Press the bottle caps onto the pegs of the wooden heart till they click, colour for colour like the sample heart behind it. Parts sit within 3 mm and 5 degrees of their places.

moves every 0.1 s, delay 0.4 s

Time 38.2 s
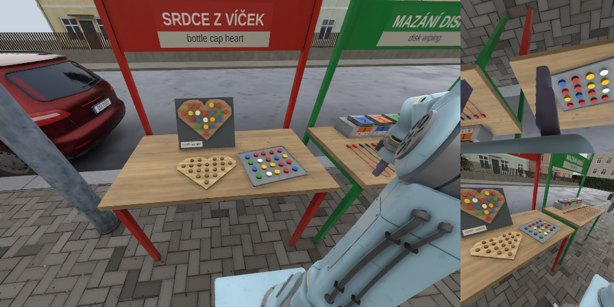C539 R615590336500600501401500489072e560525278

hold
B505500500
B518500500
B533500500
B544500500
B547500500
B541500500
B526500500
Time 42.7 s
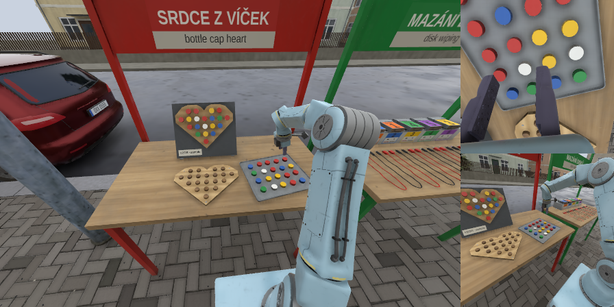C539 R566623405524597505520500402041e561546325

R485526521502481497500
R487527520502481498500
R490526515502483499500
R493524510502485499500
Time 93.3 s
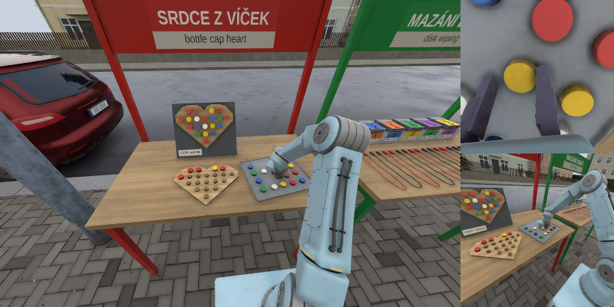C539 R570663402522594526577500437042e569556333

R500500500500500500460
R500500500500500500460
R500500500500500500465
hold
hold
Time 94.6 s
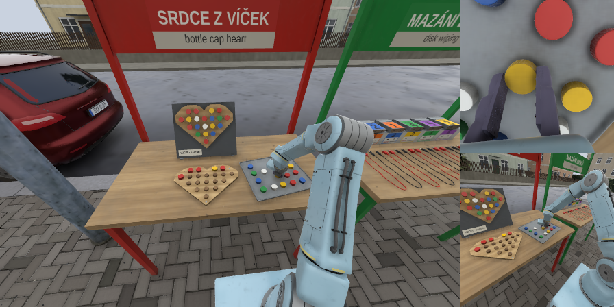C539 R569660402522594527577500437030e569554331

R444495499
R444497499
R445498500
R445499500
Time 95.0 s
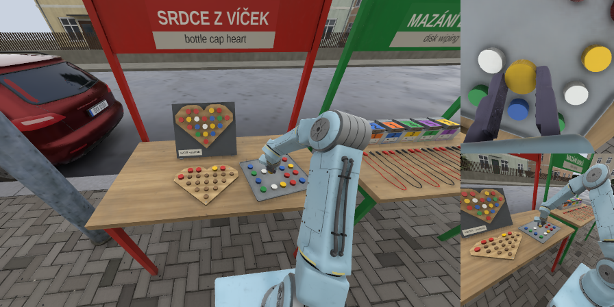C539 R556652402522594526577500437030e562550329

R444500499e472507508
R444500499e472509509
R446500500e470510508
R444500500e468511507
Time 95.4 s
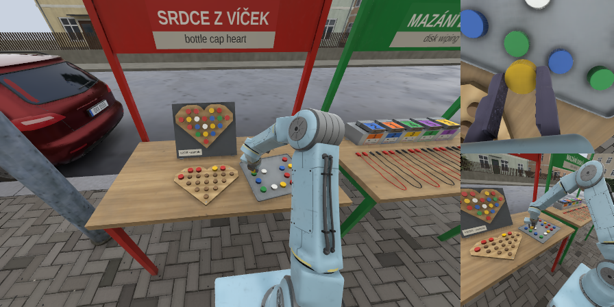C539 R531650401522594526577500436030e549550332

R445500499e468513507
R443500500501500500500e466514507
R444501499e466516506
R445501499
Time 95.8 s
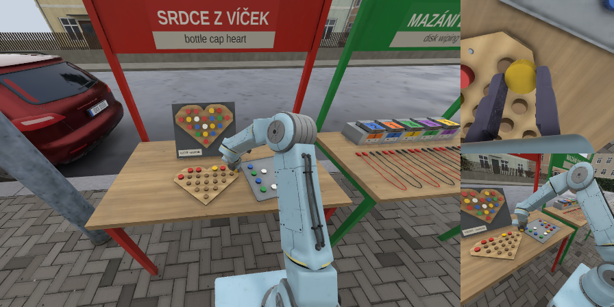C539 R507650401522594526577500437030e536553335

R445500500
R444500500
R445502499
R452503499
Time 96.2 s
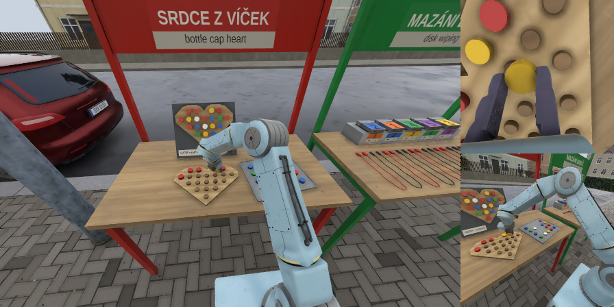C539 R482650400522594526577500436030e521559338

R459504500
R470506500
R481508500
R492506500
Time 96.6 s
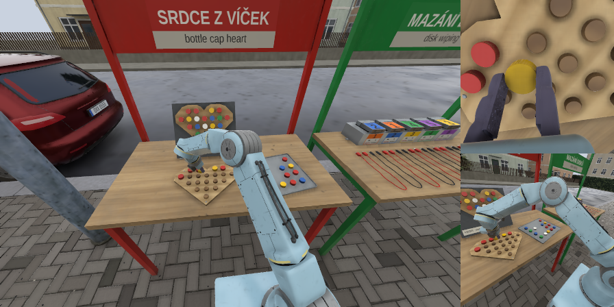C539 R459650399522594526577500436030e505568339

R498502500
hold
R500500500
R500502500
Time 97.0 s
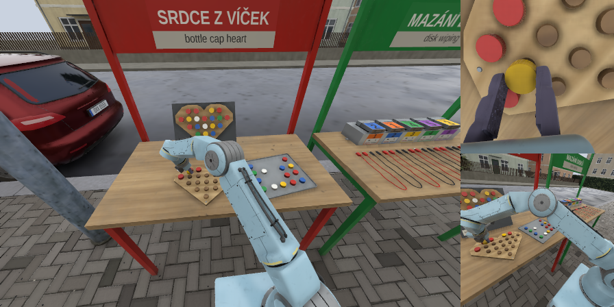C539 R445653399522594526577500436030e494577339

R500508500
R499515499
R499516499
R500513499
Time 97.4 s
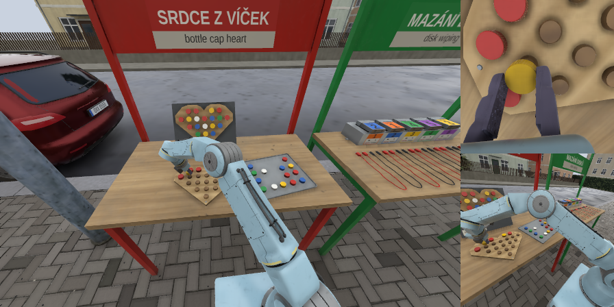C539 R444654399522594526577500436030e494577339

R500511500
R500512500
R500513500
R500516500
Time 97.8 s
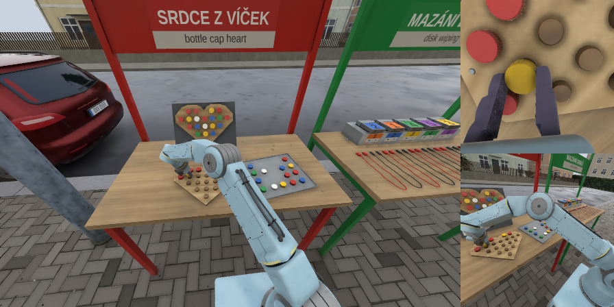C539 R444659399522594526577500436030e493580340

R500516500
R500515500
R500509500
R500502500
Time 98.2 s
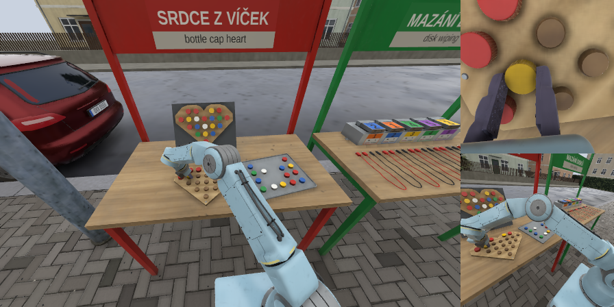C539 R444662399522594527577501436030e493581341

R500501500
hold
hold
R500501500499500500511
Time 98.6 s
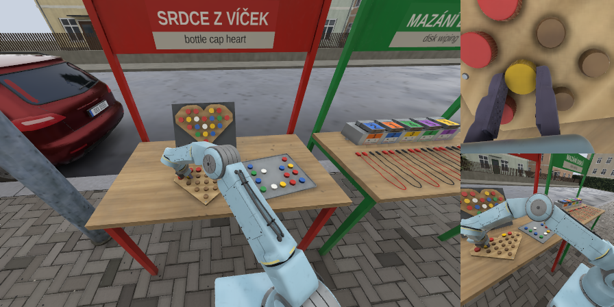C539 R444662399521594527577501436030e493581340

hold
hold
R499500500
R500496500
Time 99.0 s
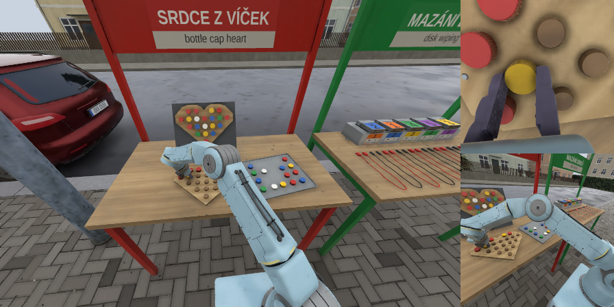C539 R444661399522594527577500436030e493581340

R501488499
R507481499e510487499
R516479501
R529483503
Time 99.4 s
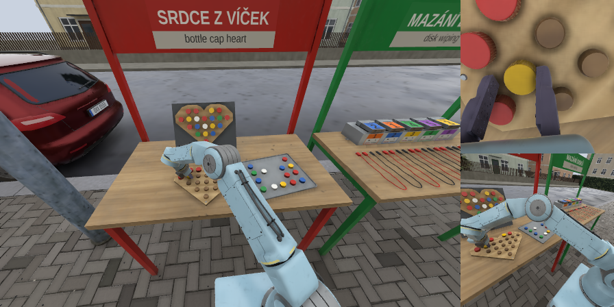C539 R444662399522594526577500436042e493581340

R541486504
R549491505
R553495506
R553498506
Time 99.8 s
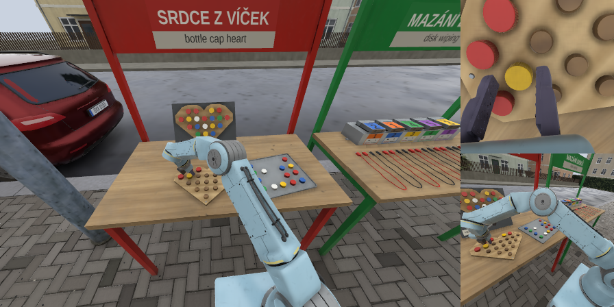C539 R449654399522594526577500436042e497576340

R554499506
R553499506e536486500
R554499506
R553500506
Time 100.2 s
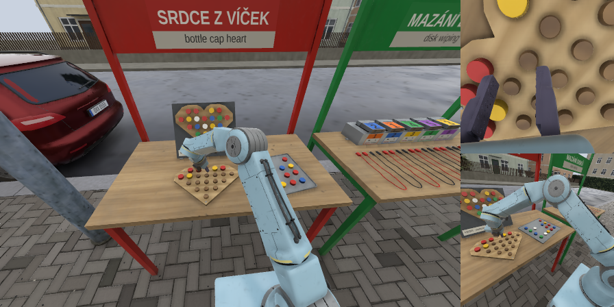C539 R470651401522594526577500436042e511565339

R551500505
R553500506
R553500506
R553501506
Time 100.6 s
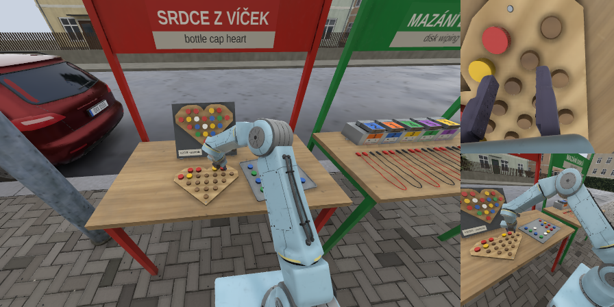C539 R493650404522594526577500436042e526559339

R553501505
R552501506
R554501506e533501498
R549503505
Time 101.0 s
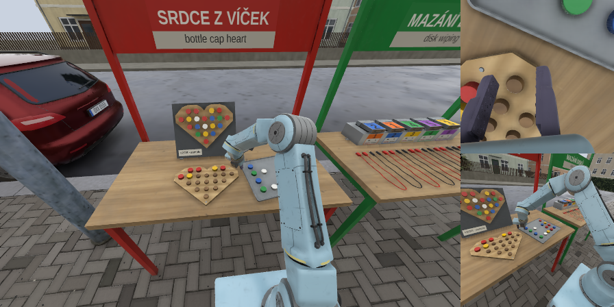C539 R517650407522594527577500436042e539555337

R542506504499500500500
R530508504
R521511503
R511510501
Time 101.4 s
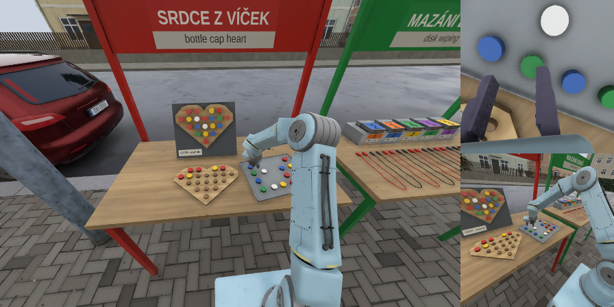C539 R540651410522594527577500436042e553554336

R504505500
hold
hold
hold
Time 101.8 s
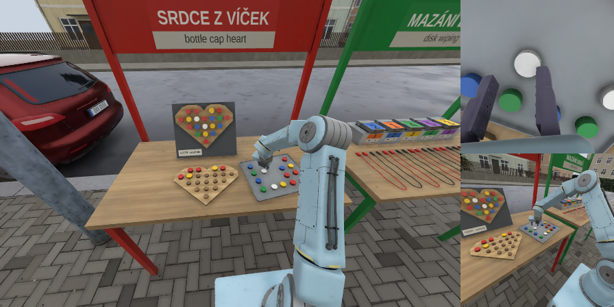C539 R552655411522594526577500436042e561556336

R500508499
R500516498
R500518499
R500513500
R499509501
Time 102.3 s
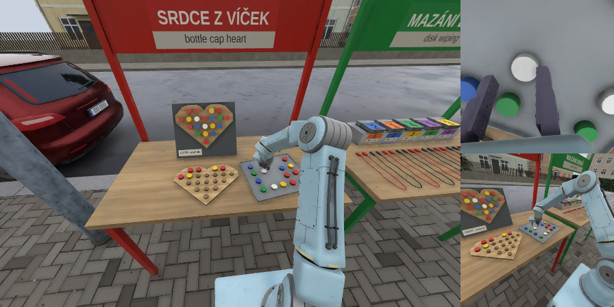C539 R552655411522594526577500436042e561557337

R498506501
R498502501
hold
hold
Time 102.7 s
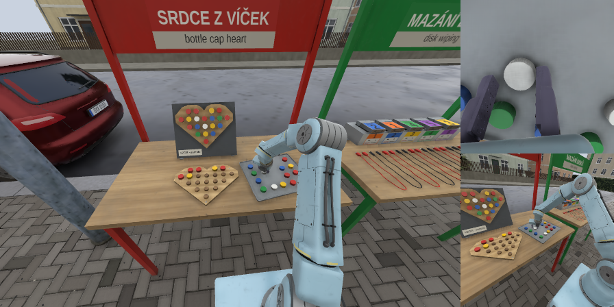C539 R552662411522594526577500436042e561560339

R500500500500500500460
R500500500500500500460
R500500500500500500460
hold
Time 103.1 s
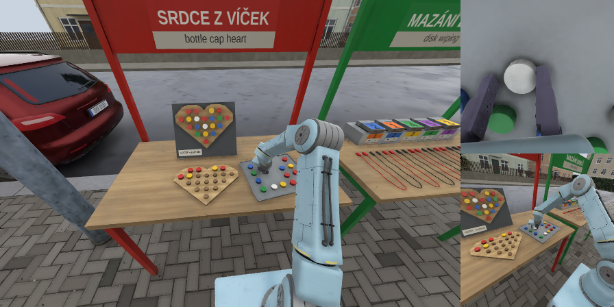C539 R552663411522594526577500436042e560560340

hold
hold
R500499500
R500492500
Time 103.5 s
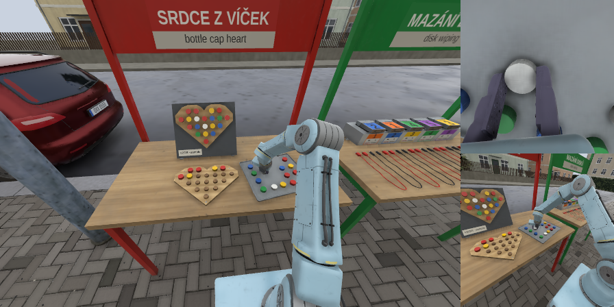C539 R552663411522594526577500436031e560560340

R499484500
R491479499
R481479498
R466481497
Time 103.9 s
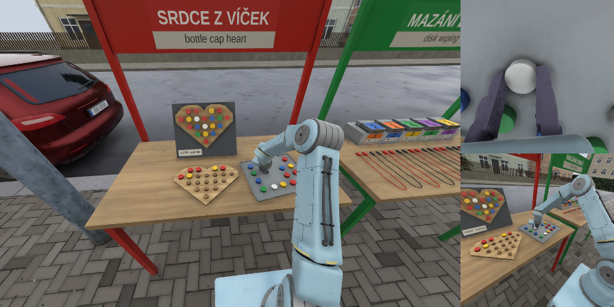C539 R552663411522594526577500436030e560560340

R456486496
R449491495
R447495494
R448497494
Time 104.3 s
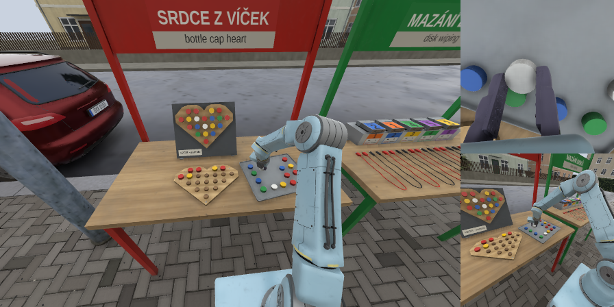C539 R546654410522594526577500436030e558556337

R447498495
R447499495501500500500e473506504
R448500494
R447500494
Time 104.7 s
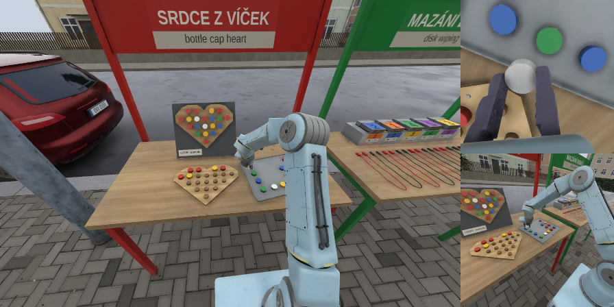C539 R524651408522594526577500436030e547554337

R445500495
R447500495
R448500495
R447501494
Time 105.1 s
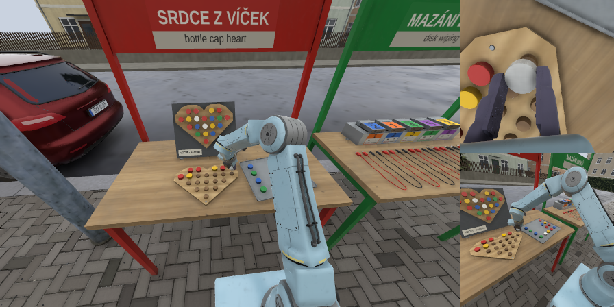C539 R501650405522594526577500436030e534556338

R448502494
R453503495
R461504496
R473507498
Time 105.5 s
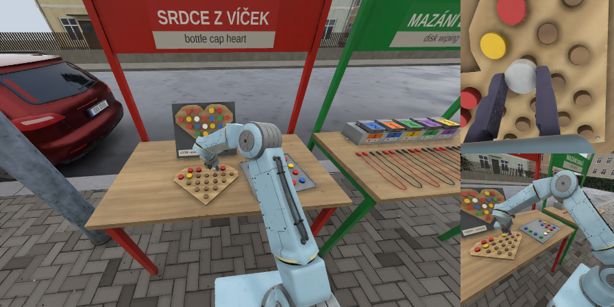C539 R478650403522594526577500436030e520561339

R483508498500499500500
R492505499
R498502500
hold
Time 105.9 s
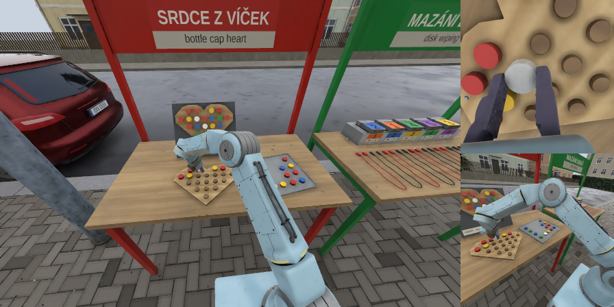C539 R459652400522594526577500436030e506568339

R500500500
R500501500
R500508500
R500515500
R499516500e500508505
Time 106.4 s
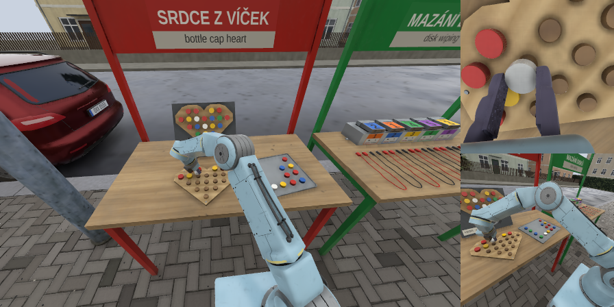C539 R456654400522594526577500437030e502571340

R500513500e501507505
R500512500e500506504
R500512500
R500512500
